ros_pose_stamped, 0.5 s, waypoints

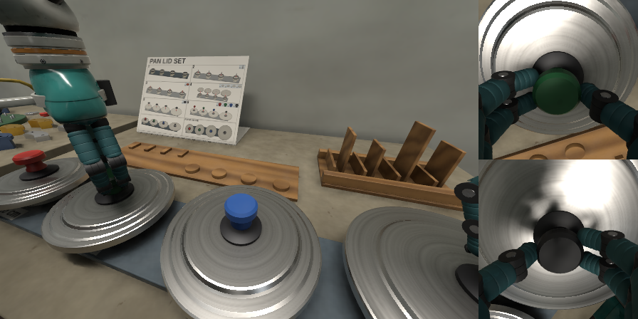R 345 -168 85, 0 0 -100, -85 -52 0, 31, tips 0 -25 145, 12 24 146, -12 24 146. L 334 294 83, 1 1 -100, 41 91 1, 32, tips 0 25 145, 12 -24 146, -12 -23 146. Base. Head 19 29. Camera 193 30 233, 83 29 -49, 33 -94 0
right_pose: {position: {x: 0.3452, y: -0.1683, z: 0.0851}, orientation: {x: 0.873, y: -0.488, z: -0.002, w: 0.001}}
right_gripper: {position: 0.0314}
right_thumb: {thumb_x: 0.0000, thumb_y: -0.0245, thumb_z: 0.1450}
right_index: {index_x: 0.0115, index_y: 0.0238, index_z: 0.1463}
right_middle: {middle_x: -0.0115, middle_y: 0.0243, middle_z: 0.1465}
left_pose: {position: {x: 0.3345, y: 0.2937, z: 0.0830}, orientation: {x: 0.212, y: 0.977, z: 0.005, w: 0.002}}
left_gripper: {position: 0.0316}
left_thumb: {thumb_x: 0.0000, thumb_y: 0.0249, thumb_z: 0.1451}
left_index: {index_x: 0.0115, index_y: -0.0242, index_z: 0.1462}
left_middle: {middle_x: -0.0115, middle_y: -0.0235, middle_z: 0.1463}
base: {forward: 0.0000, left: 0.0000, turn_left: 0.000}
head: {pan: 0.336, tilt: 0.506}

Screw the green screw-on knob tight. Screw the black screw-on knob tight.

right_pose: {position: {x: 0.3454, y: -0.1694, z: 0.0851}, orientation: {x: 0.500, y: -0.866, z: 0.002, w: 0.000}}
right_gripper: {position: 0.0164}
right_thumb: {thumb_x: 0.0000, thumb_y: -0.0101, thumb_z: 0.1403}
right_index: {index_x: 0.0115, index_y: 0.0120, index_z: 0.1435}
right_middle: {middle_x: -0.0115, middle_y: 0.0114, middle_z: 0.1435}
left_pose: {position: {x: 0.3355, y: 0.2920, z: 0.0829}, orientation: {x: 0.682, y: 0.731, z: 0.007, w: 0.001}}
left_gripper: {position: 0.0169}
left_thumb: {thumb_x: 0.0000, thumb_y: 0.0100, thumb_z: 0.1397}
left_index: {index_x: 0.0115, index_y: -0.0123, index_z: 0.1432}
left_middle: {middle_x: -0.0115, middle_y: -0.0106, middle_z: 0.1434}
base: {forward: 0.0000, left: 0.0002, turn_left: 0.000}
head: {pan: 0.333, tilt: 0.505}
